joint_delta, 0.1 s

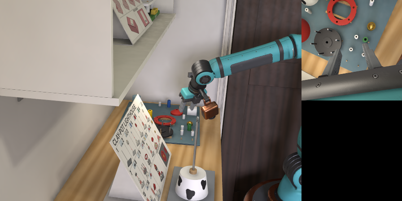R joints -34 -8 116 -26 61 -107, 562 232 902, 39 -21 -90, -48 -88 -1, 48. Camera -151 1630 1557, 51 -78 -37, -83 -56 3

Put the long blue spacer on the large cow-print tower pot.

R584528479522483451500
